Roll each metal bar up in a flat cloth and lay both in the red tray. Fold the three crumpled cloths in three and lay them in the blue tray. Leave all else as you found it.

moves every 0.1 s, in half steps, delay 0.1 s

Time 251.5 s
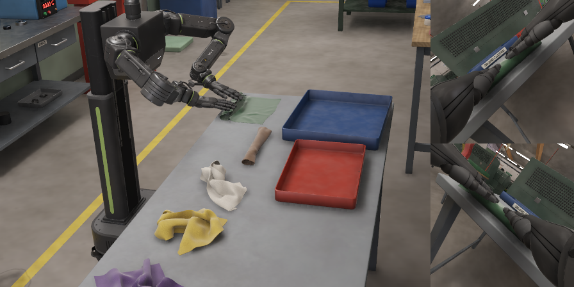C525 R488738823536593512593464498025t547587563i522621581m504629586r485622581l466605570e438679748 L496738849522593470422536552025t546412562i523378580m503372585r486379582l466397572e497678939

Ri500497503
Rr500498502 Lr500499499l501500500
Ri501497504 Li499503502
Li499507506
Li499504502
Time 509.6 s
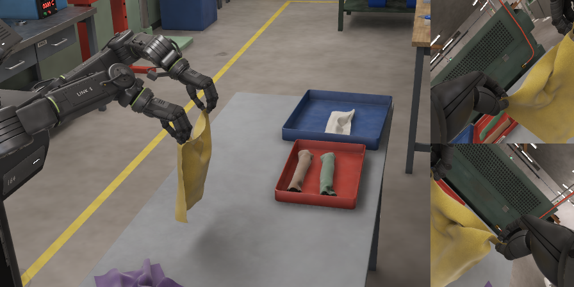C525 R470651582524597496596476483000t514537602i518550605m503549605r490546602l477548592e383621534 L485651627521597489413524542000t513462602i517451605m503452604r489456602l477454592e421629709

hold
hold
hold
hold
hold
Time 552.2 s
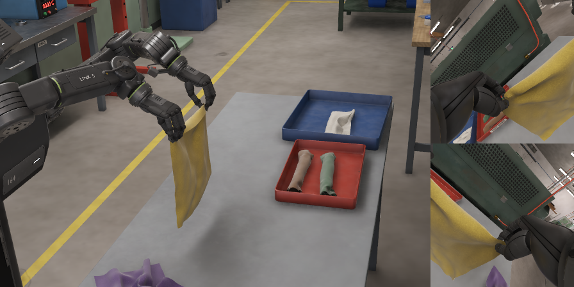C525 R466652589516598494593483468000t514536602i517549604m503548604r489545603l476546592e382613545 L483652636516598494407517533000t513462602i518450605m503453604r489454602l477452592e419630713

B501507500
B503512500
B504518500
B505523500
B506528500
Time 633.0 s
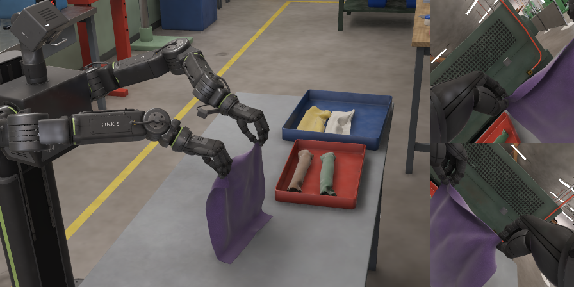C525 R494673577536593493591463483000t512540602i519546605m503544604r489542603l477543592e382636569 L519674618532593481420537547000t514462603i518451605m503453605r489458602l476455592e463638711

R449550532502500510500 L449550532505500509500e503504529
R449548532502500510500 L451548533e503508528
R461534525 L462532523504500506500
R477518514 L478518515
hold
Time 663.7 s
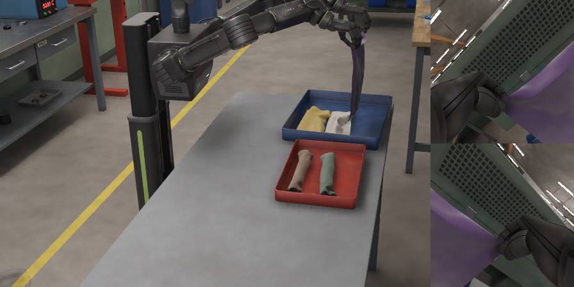C525 R609648747535593487587462467000t513537602i517549605m503547604r489544602l477547592e511622716 L627648796536592486414538533000t513464602i518452605m503453604r489457602l477455592e545630869

hold
hold
hold
hold
hold
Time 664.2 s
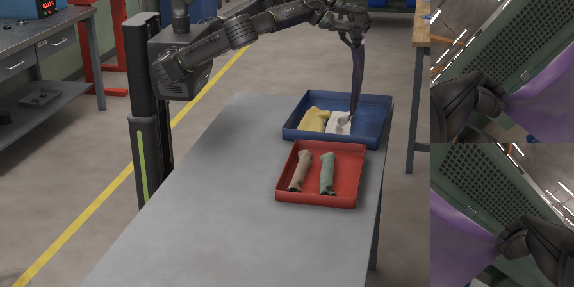C525 R609648747535593487587462467000t513537602i517549605m503547604r489544602l477547592e511623716 L628648796535592486414538533000t513464602i518452605m503453604r489457602l477455592e545630869

hold
hold
hold
hold
hold
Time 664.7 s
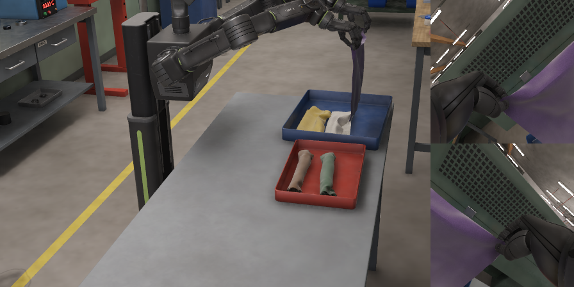C525 R609648747535593487587462467000t513537602i517549605m503547604r489544602l477547592e511623716 L628648796535592486414538533000t513464602i518452605m503453604r489457602l477455592e545630869

hold
hold
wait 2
R497514497 L497512497
R498528495 L498526495
R499538493499500497500 L499538493499500497500
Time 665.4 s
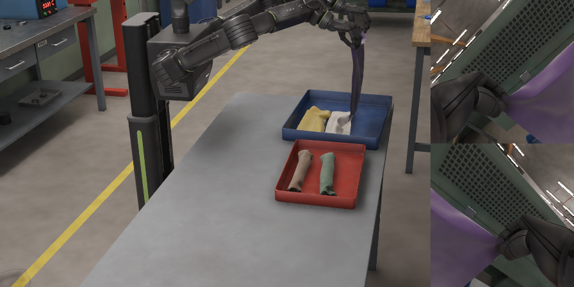C525 R609649747535593487587462467000t513537602i517549605m503547604r489544602l477547592e511623716 L628649796536592486414538533000t513464602i518452605m503453604r489457602l477455592e545630869

R499538493 L499540493
R499538493 L499540493
R499536493499498497500 L498536495499500497500
R501534494 L500534496
R502532494 L501532494
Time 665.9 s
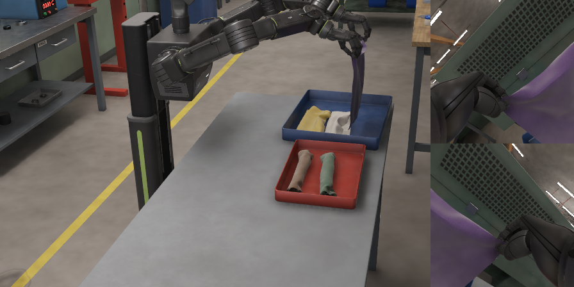C525 R610657746536592486586461467000t513537602i517549605m503547604r489544602l477547592e512626713 L628657795537592486414539533000t513464602i518452605m503453604r489457602l477455592e546634869

R502530496499500497500 L502530494501498498500
R502528496 L502528494
R502524496e506510502 L503526497
R503522497501500498500e506510502 L503522497499500497500e505506493
R503522497e507508505 L503520497
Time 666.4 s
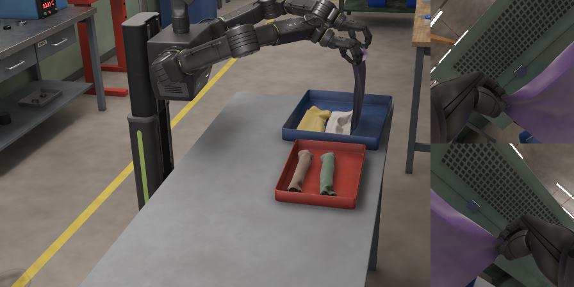C525 R611663745538591486586459468000t513537602i517549605m503547604r489544602l477547592e513629712 L629663794538592486414540532000t513464602i518452605m503453604r489457602l477455592e548637869

R506520496e507512503 L503520497
R509522495 L506522496
R511524494499500497500 L511524496
R513526495 L513526495499500497500
R516528494 L516526494
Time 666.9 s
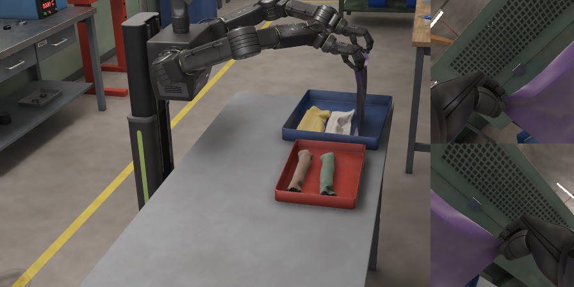C525 R613668745538591486585459468000t513537602i517549605m503547604r489544602l477547592e514631713 L631668794539591486415541532000t513464602i518452605m503453604r489457602l477455592e548638868

R518530493499500497500 L519528491
R522530490 L522530490499500497500
R524532489500500496500 L524532489
R527534488t501508497 L528534490500500496500
R531536489500500496500 L531534489
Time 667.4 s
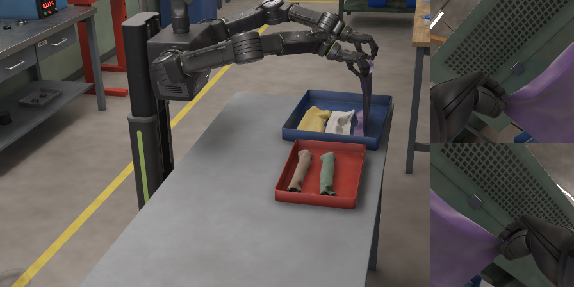C525 R617674743540591485585457468000t513537602i517549605m503547604r489544602l477547592e517636714 L636674792540591485415542531000t513464602i518452605m503453604r489457602l477455592e550642865

R533536488 L533536488
R536538487497500497500i500492498 L537538485499500497500
R539540486l500499500 L539540484499500497500
R540542483 L541542485498500495500
R540542483500500496500t501509497 L541540485
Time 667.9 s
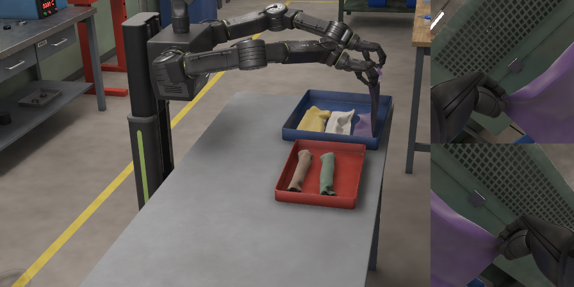C525 R625682741541590485584456469000t513537602i518549605m503547604r489544602l477546592e520643718 L643682789541590485416544532000t513464602i518452605m503453604r489457602l477455592e553647858

R530528487i499492497 L529530489
R514516493r500499500
Rm500498500l500499500
Rt501509496
hold
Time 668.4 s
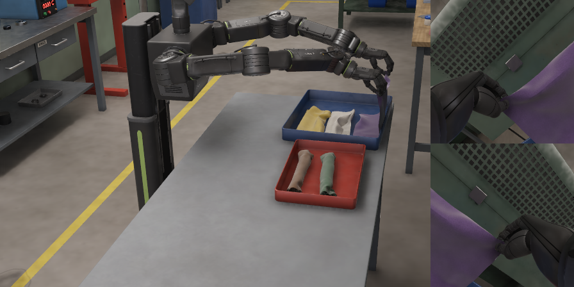C525 R631688738543589485583454469000t513537603i518549605m503547604r489544602l477545592e523649722 L650688788543589484417546531000t513464602i518452605m503453604r489457602l477455592e555652852

Rt501510496i499491497
hold
hold
hold
Rm501498499r500499500
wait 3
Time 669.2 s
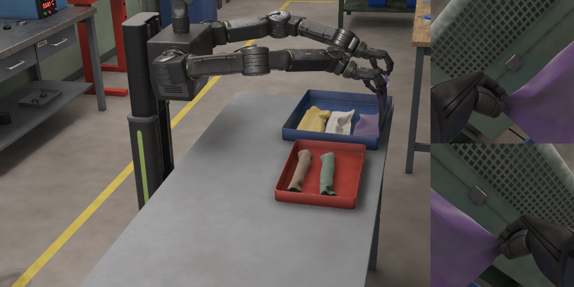C525 R631688739543589484583454469000t513537603i517549606m504547604r489542602l477545592e523649722 L649688788543589484417546531000t513464602i518452605m503453604r489457602l477455592e555652852

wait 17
R493506501e503498508 L491506500
R489512504499498502500e501500503 L486512503502498501500e497498501
R485518504 L481520505501498503500
R483520504501498503500 L479520504
R481522505501498503500 L477522503501498503500
R481522505501498503500 L478522506
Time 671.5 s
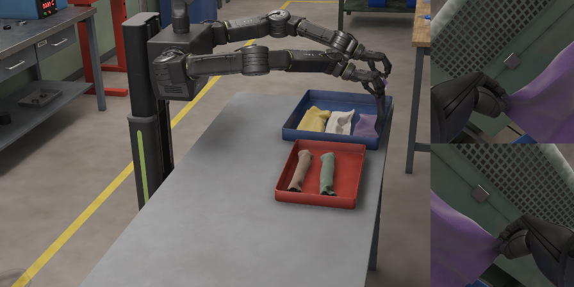C525 R630691739542589485584455470000t513537603i517549606m504547604r489542602l477545592e523649721 L647690788542589485416545531000t513464602i518452605m503453604r489457602l477455592e554652854

R481522505501498503500 L477522508501498503500
R478522506503500503500 L475522507
R478522506503500503500 L475522507502500505500
R477522508502500505500 L475522507
R476522505 L473520506502500505500
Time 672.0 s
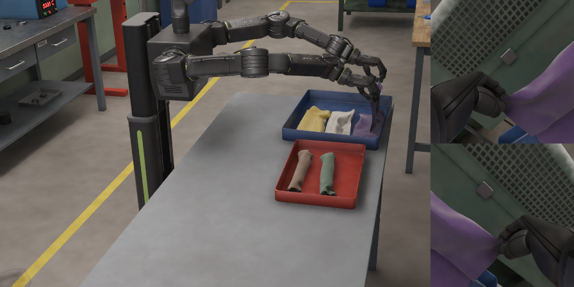C525 R626695741541590486585457470000t513537603i517549606m504547604r489542602l477545592e522650719 L643695789541590486415543530000t513464602i518452605m503453604r489457602l477455592e554654857

R475522507502500505500 L473522506502500505500
R473522506502500505500 L473522508
R473522508502500505500 L473522508500500504500
R473522508e498500495 L473522508502500505500
R471522507502500505500 L472522510
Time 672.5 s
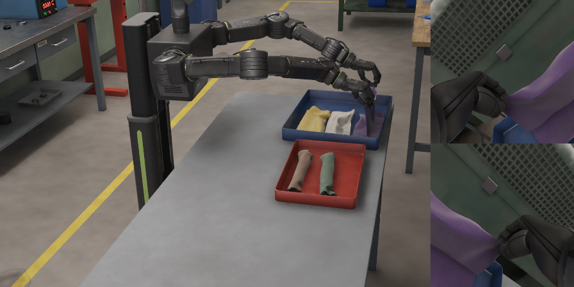C525 R621700742538592487586460469000t513537603i517549606m504547604r489542602l477545592e521650716 L638700791538592487414540531000t513464602i518452605m503453604r489457602l477455592e553655861

R471522507 L471522507502500505500
R468522508502500505500 L468522508
R468522508 L470522509502500505500
R467522510502500505500 L468522508
R467522510 L468522508502500505500e498504510
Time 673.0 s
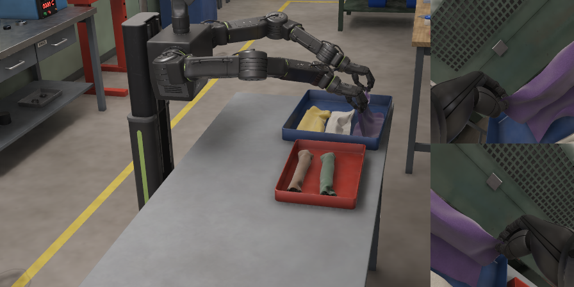C525 R616705744535593488588463469000t513537603i517549606m504547604r489542602l477545592e520650714 L633705793535593488412537531000t513464602i518452605m503453604r489457602l477455592e553657865

R467522510502500505500 L470522509e498504510
R475516507 L477516508e497498507
Le498500504
hold
hold
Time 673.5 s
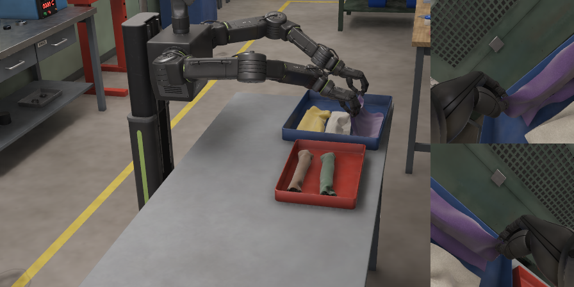C525 R611709746533594489588466469000t513537603i517549606m504547604r489542602l477545592e519651712 L628709794533594489412535531000t513464602i518452605m503453604r489457602l477455592e552657868

hold
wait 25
R498504499 L499504497
R501512498 L501512498
R503518497 L503518497
R506520496 L505520498
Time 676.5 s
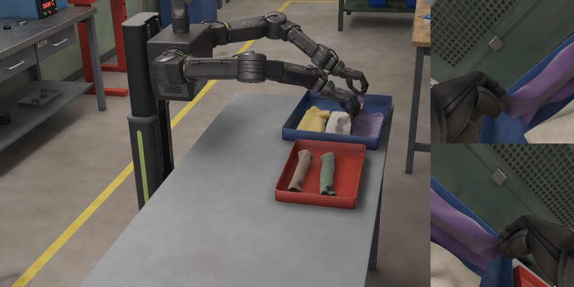C525 R611710745532594489589466469000t513537603i517549606m504547604r489542602l477545592e519652712 L628710794533594489412535531000t513464602i518452605m503453604r489457602l477455592e552657868

R506520496499500497500 L506520496
R508520497 L507518494499500497500
R508518497 L509518495
R511518496500500496500 L511518494500500496500
R514518493498500495500 L515518496
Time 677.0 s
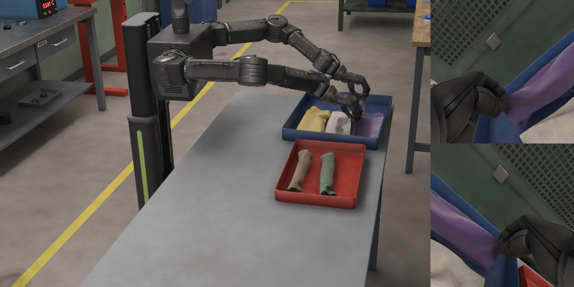C525 R613714745533594488588465469000t513537603i517549606m504547604r489542602l477545592e520655713 L630714793533594488412535531000t513464602i518452605m503453604r489457602l477455592e552660866

R517520492 L516518494500500496500
R518518493e508516521 L517520492
R518518493500500496500 L518518493498500495500
R521518492498500495500 L521518492
R521516492 L521516492
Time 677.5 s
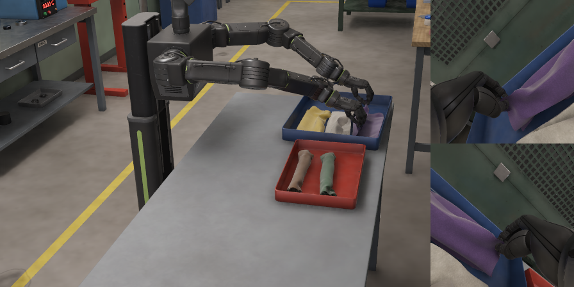C525 R617719744535593488587463469000t513537603i517549606m504547604r489542602l477545592e522658716 L634719792535593488413537531000t513464602i518452605m503453604r489457602l477455592e553664862

R516510494 L516510494499500497500
hold
hold
hold
hold
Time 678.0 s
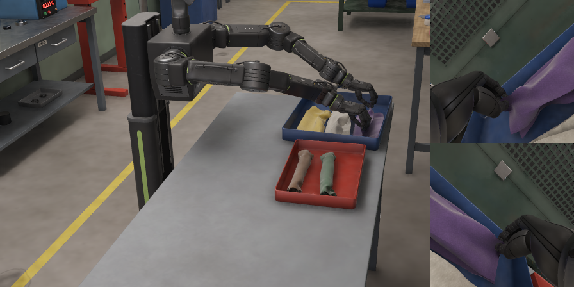C525 R620721742537592487587461469000t513537603i517549606m504547604r489542602l477545592e523661718 L637721791537592487413539531000t513464602i518452605m503453604r489457602l477455592e554666859

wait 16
R503502497 L503502497
R509504495501500498500 L511504494499500497500
R516506494 L517506492
R517506492499500497500 L518506493
R517506492499500497500 L516506494
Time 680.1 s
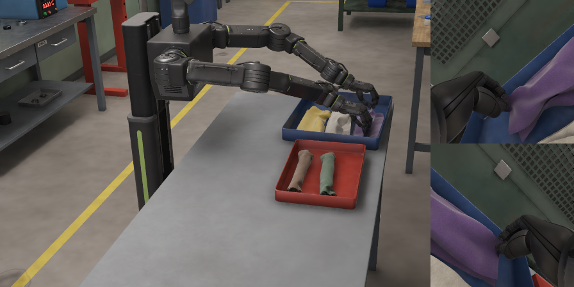C525 R622722742537592487587460469000t513537603i517549606m504547604r489542602l477545592e523663720 L639722791538592487413540531000t513464602i518452605m503453604r489457602l477455592e554667857

R514506493 L515506496499500497500
R511504496 L509502495
hold
hold
L498498499
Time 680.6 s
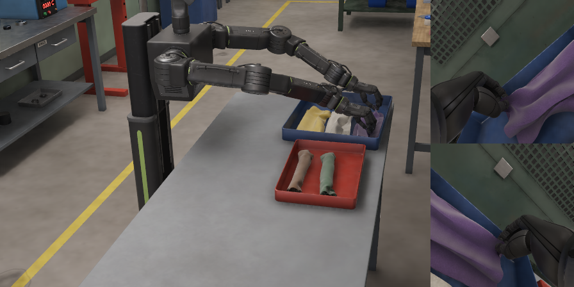C525 R625723741538591487586460469000t513537603i517549606m504547604r489542602l477545592e524665722 L642723790538591486414541530000t513464602i518452605m503453604r489457602l477455592e554669854

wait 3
R498498499t501509496r500501500 L498498499
R501498498t500502499i500495498m500501500r500504500l500503500 L500498500t501493498i499508498
Rt500494501i500500499m500503500r500508500l500505500 L501498498t500497499i499505498m500500501r500498500l500498500
R501496498t500492502i501502500m500503501l500507500 L501496498t500504501i500499500m500497501r500494500l500495500
R501494498t500488502i500505500m500507501r500508500 L501494498t499510502i500495500m500494501r500493499l499491500
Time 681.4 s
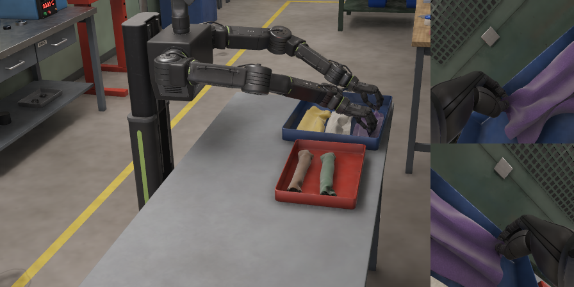C525 R625723741538591487586459470000t513536603i517549605m504548604r489546602l477547592e524665723 L643723789539591486414541530000t513464602i517452605m503453604r489456602l477455592e554669853

R501494498t500493501i500504501m500503501r500504500l500505500 L501494498i500496501m500495501r500493500l501495500
R499494497t500493500i500506500m500506500r500506500l500507500 L501494498t500511502i500493501m500493501r500491500l501493500
R499494497t500498500i500501500m500501500r500502500l500504500 L501494498t500504501i500497500m500497500r500495500l501496500
R499492497t500494500i500505500m500506500r500506500l500507500 L498492499t500507500i500494500m500494500r500493500l500493500
R498492499t500498500i500502500m500502500r500502500l500502500 L498492499t500501500i500499500m500499500r500499500l500498500
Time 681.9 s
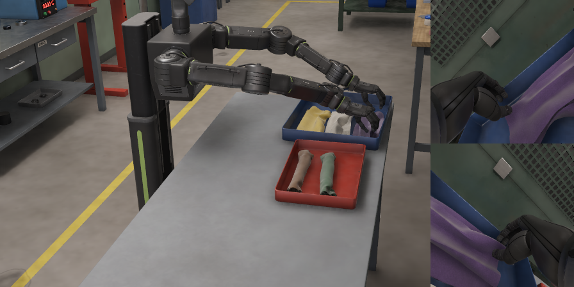C525 R626722740538591487586459469018t513524605i518555605m504555605r489555602l476556592e524665723 L644722789539591486414541530018t513476605i517446606m503445605r489445602l477445592e554669853

R498488499t500496500i500505500m500504500r500504500l500505500 L498488499502500501500t500504500i500496500m500496500r500496500l500495500
R498482499t500499500i500501500m500501500r500501500l500501500 L498482499501500503500t500502500i500498500m500499500r500499500l500498500
R498474499501500503500t500497500i500503500m500503500r500503500l500503500 L498474499t500503500i500497500m500497500r500497500l500496500e505476489
R498466499 L498466499501500503500l500499500
R498460499502500505500t500497500i500502500r500502500 L498460499503500503500t500502500i500498500m500497500r500497500l500498500
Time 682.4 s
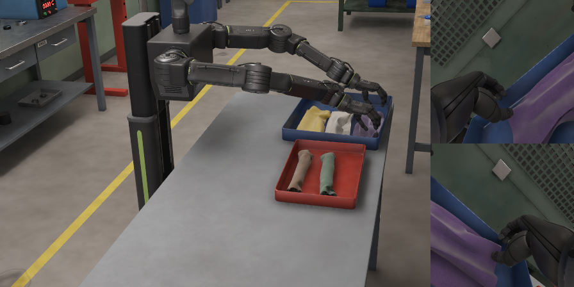C525 R627720740538592487586460469025t513521605i518558605m504558605r489559602l476561592e524664723 L644720789538592487414540531025t512480604i517442606m503442605r489441602l477440592e555667852

R498456499m500501500r500502500l501502500 L496458498502500505500t500502500
R494454499504500506500i500501500m500501500 L494454499503500508500i500498500l500498500
R491452500503500508500t500499500i500501500m500501500 L490450502503500508500t500502500m500499500r500499500
R483448504504500511500i500501500m500501500e498462495 L483446504504500511500
R478444506503500512500t500499500i500501500m500501500r500501500l500501500e494456493 L475444507504500511500i500499500m500499500r500499500l500499500
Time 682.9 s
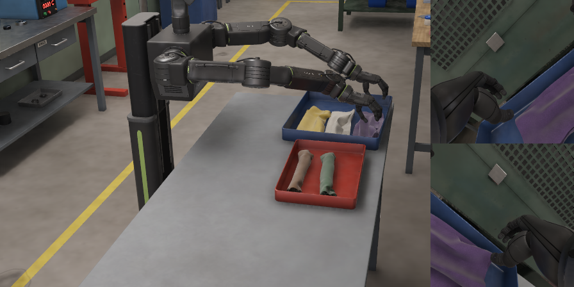C525 R626712740534593488588464469030t512518605i518561606m504561605r489562602l477563592e523659722 L644711789534593488412536531031t512482604i517439606m503439605r489438602l477437592e555659852

R470438509503500512500i500501500e492452488 L468438508503500512500
R463434510503500512500t500499500i500501500m500501500l500501500e488452482 L465436511503500512500t500501500i500499500m500499500r500499500l500499500
R458430512504500511500t500499500e485450478 L460430513503500512500
R458432512504500511500 L458432512504500511500
R468450508503500508500 L467450510505500509500
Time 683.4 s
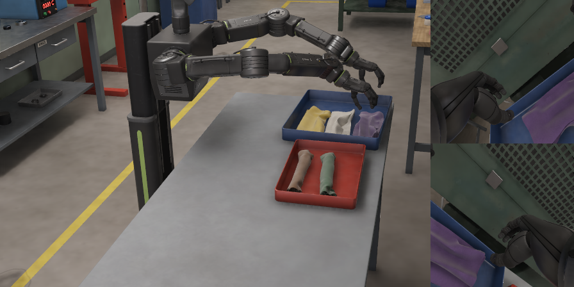C525 R621699742527596491590472468033t512517605i518562606m504562605r489563602l477564592e521649718 L638699791527596490409528532033t512483604i517438606m503438605r489437602l477436592e554650857

R481470505 L481472505
L490490502
hold
hold
hold
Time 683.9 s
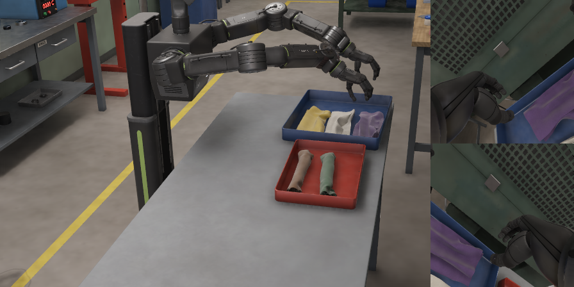C525 R617693743523597492591475468033t512516605i518562606m504562605r489563602l477564592e520644716 L634693792523597492408524532034t512484604i517438606m503438605r489437602l477436592e553646860

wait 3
R496498500
R496498500
hold
hold
R478498506501500503500t500498500i500502500m500502500r500502500l500502500 L478496506501500503500t501502500i500499500m500499500r500499500l500498500
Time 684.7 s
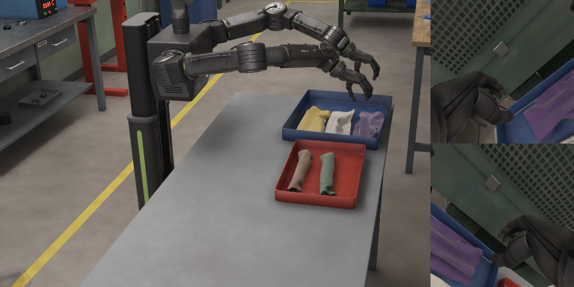C525 R617693744523597492591475468033t512516605i518562606m504562605r489563602l477564592e520644716 L634693792523597492408524532034t512484604i517438606m503438605r489437602l477436592e553646860

R458496510501498507500 L458494510502500505500i500498500m500498500r500498500e493484521
R442494514502498510500t500498500i500502500m500502500r500503500l500502500 L442492514503498508500t500502500m500498500l500497499
R435492513504498511500t500498500i500502500m500502500l500502500 L435492515502498510500t500502500i500498500m500498500r500498500
R435494513504498511500t500498500i500502500m500502500r500502500l500502500 L432494516504498511500t500502500i500498500m500498500r500498500l500498500
R437494514504498511500 L434496517504498511500t500502500l500498500
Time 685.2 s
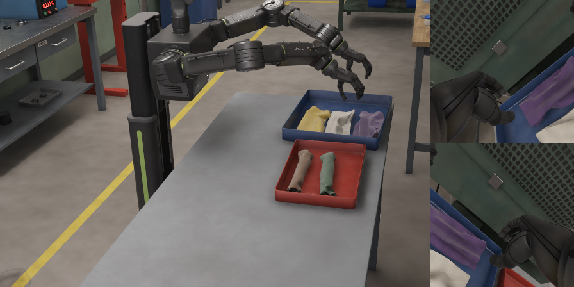C525 R608692746519598493593480468038t512514605i518565606m504565605r489565602l477567592e517641712 L625692795519598494407520532038t513486604i518435606m503435605r489435602l477433591e551643865

R437494514504500511500t500498500i500502500m500502500r500502500l500502500e483480479 L434496517504500511500t500502500i500498500m500498500r500498500l500498500
R436494516504500511500t501498500i500502500 L435494515503500512500t500502500i500498500m500498500r500498500
R436494516503500512500t501497500i500502500m500502500r500502500l500502500 L434494517503500512500t500502500i500497500m500498500r500497500l500498500e487486525
R436494516503498512500i500502500m500502500r500502500l500502500 L434492517504498511500t500502500m500498500e484484526
R437494514503498512500t500497500i500502500m500502500r500502500l500502500 L434494517504498511500t500503500i500498500m500498500r500498500l500498500e485486524
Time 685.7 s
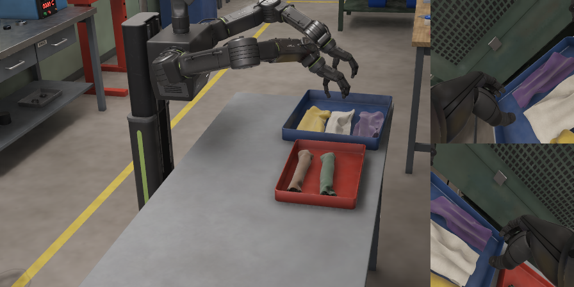C525 R595692749512599496594487468044t513511605i518567606m503567605r489568602l477570592e513637706 L612692798512599496406513532044t512489604i518432606m503432605r489432602l477430592e548641872

R437494514504498511500i500502500m500502500r500502500l500502500 L435494515504498511500i500498500m500498500r500498500l500498500e485488524
R436494516504498511500t500498500i500502500m500502500r500502500l500502500 L435496515503498512500t500502500m500498500l500498500e486490522
R440494513504498511500 L439496515504500511500
R455496509 L454496511503500508500t500501500
hold
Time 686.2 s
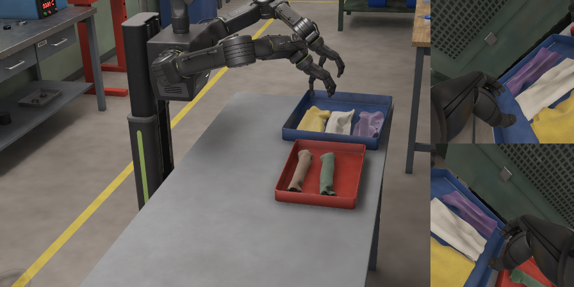C525 R583691752505600499595495469049t513509605i518570606m503570605r489570602l477573592e510634703 L599691801505600498405506531049t512491604i518430606m503430605r489430602l477427592e544638878

hold
L496500500
R497498501
hold
hold
R479494489t500497500i500503500m500503500r500503500l500502500e486480492 L483492504t500502500i500497500m500497500r500497500l500498500
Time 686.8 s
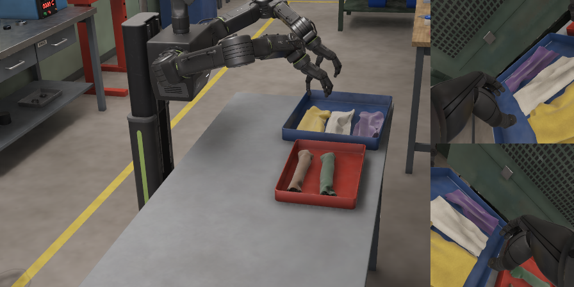C525 R581691753504600499595496469049t513508605i518570606m503570605r489571602l477573592e509634702 L597691802504600499405504531049t512492604i518430606m503430605r489430602l477427592e543638879

R460488476500498500500e469466480 L471486507500502500500t500503500
R443482466500496500500t500496500i500504500m500504500r500504500l500503499e454464465 L458480510t500504500i500495500m500496500r500495500l501498500
R437478464 L452478510500504500500i500498500r500498500
R436478461500496500500t500496500i500504500m500504500r500504500l500504499 L452478510t500504500i500496500m500496500r501496500l500496499
R438480462499496502500l500503499 L454480511
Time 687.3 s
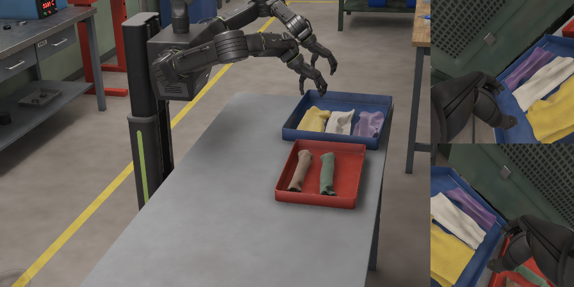C525 R574688748504600499596496471057t513505605i518574606m503574605r489574602l477576591e503629697 L592688803504600499405504532057t512495605i518426606m503426605r489425602l477425592e541637882

R438482462499496502500t500495500i500505500m500505500r500505500l500504498 L454480511500504500500t500505500i500495500m500495500r500495500l499495498
R438480462499496502500t500497500i500503500m500503500r501503500l500502499 L454480511t500503500i500497500m500497500r500497500l500497499
R438480462499494502500t500495500i500504500m500504500r501505500l500504498 L454480511t500505500i500496500m500496500r500495500l500496498
R438480462m500503500 L454480511501504503500r500497500
R438480462500496500500t500495500i500504500m500504500r500504500l499506497e437500460 L454480511t500505500i500496500m500496500r500496500l500496498
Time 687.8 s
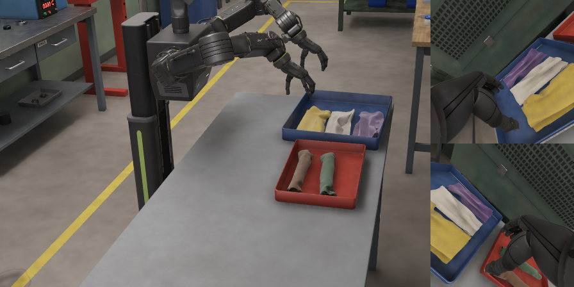C525 R561684741504600499596496474067t513499605i518579606m503579605r490580602l477578591e491628687 L583684805504600499406505534067t512501605i518421606m503421605r490420602l477420590e538636887

R438480462500496500500t500497500m500503500e434502461 L454480511r500497500
R437480464500496500500t500496500i500504500m500504500r500504500l499506497e433506462 L453480512500502500500t500504500i500496500m500495500r500496500l499495497
R437480464499494502500m500504500l499505497e433510464 L451480512500504500500r500497500
R437480464t500496499i500504499m500505500r500504500l500506497 L453480512t501503499i500496499m500495500r500496500l499495497
R441482466499496502500 L457482510
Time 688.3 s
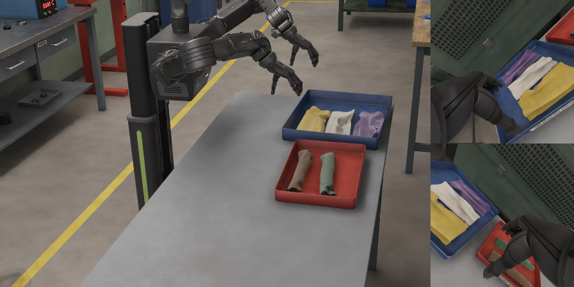C525 R549681733505600499597495477079t513493604i518586605m503585606r490586603l477582589e478629679 L573681808504600499407504536080t512507604i518415605m503415606r490414602l477418589e534635892

R458486475 L469486506500502500500
hold
R491496496 Lt500501500
hold
hold
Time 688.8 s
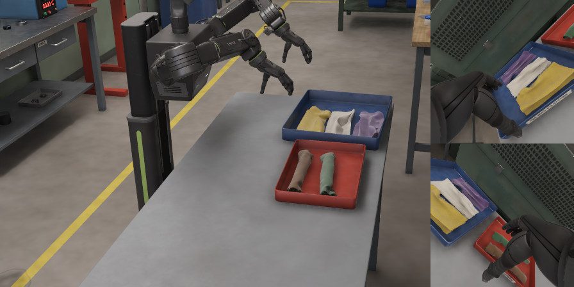C525 R541678728504600499598496479081t512491604i518588605m503588606r490588603l477587586e469631674 L568678809504600498407504537081t513509604i518412605m503412606r490412602l477416588e532635894

hold
hold
L497500501
hold
hold
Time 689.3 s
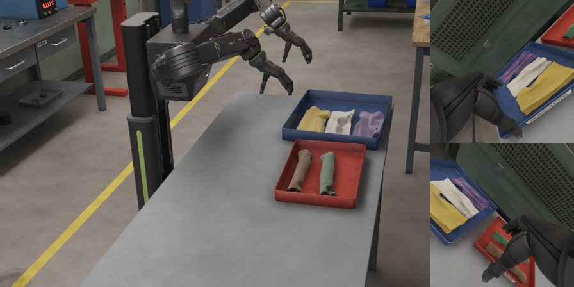C525 R541678728504600499598496479081t512491604i518588605m503588606r490588603l477587586e469631674 L568678809504600498407504537081t513509604i518412605m503412606r490412602l477416588e532635894

hold
L497498501
hold
hold
hold
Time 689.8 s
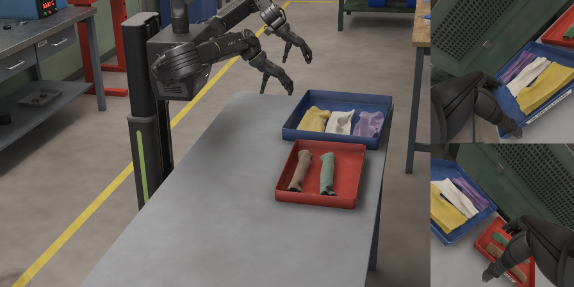C525 R541678728504600499598496479081t512491604i518588605m503588606r490588603l477587586e469631674 L568678809504600498407504537081t513509604i518412605m503412606r490412602l477416588e532635894

done
